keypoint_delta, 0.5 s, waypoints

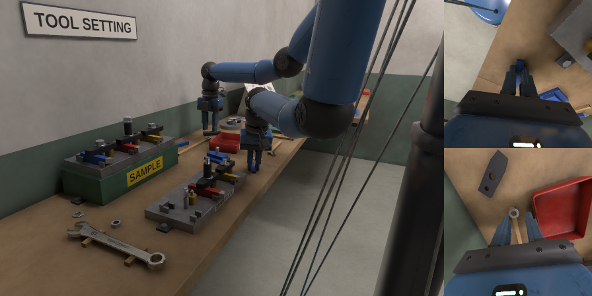R -41 317 1157, 0 100 0, 90 0 -45, 33. L 110 359 862, 1 98 21, -100 0 3, 14. Base. Camera 375, 1 33 94, 100 -3 0

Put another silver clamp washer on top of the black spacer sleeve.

R496511502 L499485500505501499494501500 B500500500
